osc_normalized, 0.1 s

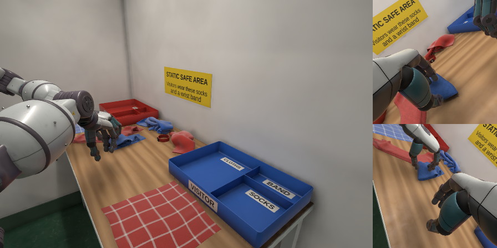R 514 -136 93, 0 1 -100, 75 66 1, 44, tips 21 26 153, 30 90 155, 6 90 154. L 593 69 55, 26 -9 -96, -91 30 -27, 38, tips 22 -29 153, 30 -87 154, 6 -88 154. Base. Camera 382 -884 477, 54 76 -36, 82 -57 1

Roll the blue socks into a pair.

[0.000, 0.000, 0.000, 0.000, 0.000, 0.000, 0.26, 0.000, 0.000, 0.000, 0.000, 0.000, 0.000, 0.000, 0.000, 0.000, -0.003, -0.006, -0.034, 0.009, -0.003, -0.005, 0.33, 0.000, 0.000, 0.000, 0.000, 0.000, 0.000, 0.000, 0.000, 0.000, 0.000, 0.000, 0.000]
